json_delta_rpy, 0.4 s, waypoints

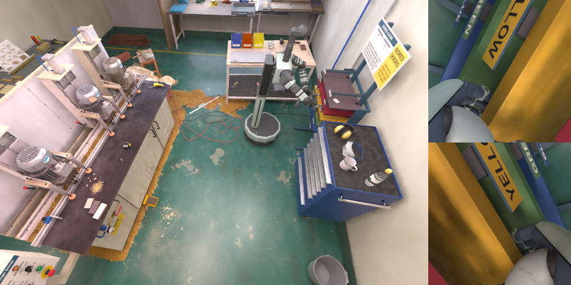R 595 -80 752, 98 17 8, 8 0 -100, 39, tips 13 13 105, 18 65 106, 4 65 105, -10 65 102. L 588 98 750, 98 -16 6, -7 -4 100, 38, tips 13 -15 104, 18 -65 105, 4 -66 105, -10 -65 102. Base. Camera -276 -1845 2351, -14 55 -82, 98 19 -4

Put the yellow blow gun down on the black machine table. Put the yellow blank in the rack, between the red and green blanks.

{"right": {"position": {"x": -58.7, "y": 0.3, "z": -2.0}, "rotation": {"roll": 0.0, "pitch": 0.1, "yaw": 0.5}, "grip": 0.47, "thumb": {"thumb_x": -0.3, "thumb_y": 0.8, "thumb_z": 0.2}, "index": {"index_x": 0.0, "index_y": -0.1, "index_z": 0.0}, "middle": {"middle_x": 0.0, "middle_y": 0.4, "middle_z": -0.4}, "ring": {"ring_x": 0.2, "ring_y": 0.2, "ring_z": 0.1}}, "left": {"position": {"x": -58.9, "y": -1.0, "z": -0.2}, "grip": 0.48, "thumb": {"thumb_x": 0.1, "thumb_y": -0.1, "thumb_z": 0.2}, "index": {"index_x": 0.0, "index_y": 0.4, "index_z": 0.0}, "middle": {"middle_x": 0.0, "middle_y": 0.5, "middle_z": -0.1}, "ring": {"ring_x": 0.0, "ring_y": 0.1, "ring_z": 0.1}}, "base": {"forward": -0.3, "left": 0.0, "turn_left": 0.0}}
